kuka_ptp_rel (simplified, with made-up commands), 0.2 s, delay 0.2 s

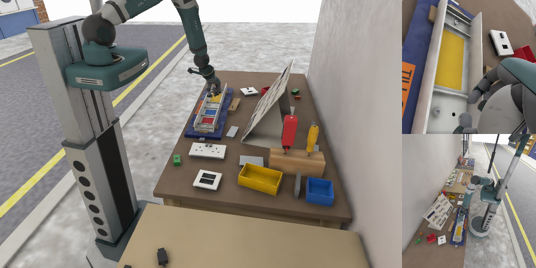R joints -55 60 105 -12 -13, 353 428 72, 3 -20 -98, 41 90 -17, 8, tips 17 31 106, 18 63 107, 6 44 74. Torso joints 865. Base. Camera 728 -828 688, -28 79 -54, 95 32 -3

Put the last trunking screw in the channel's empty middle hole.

PTP_REL {A1 2.30, A2 1.74, A3 -4.56, A4 2.05, A5 -9.48}
GRIP(8.0)
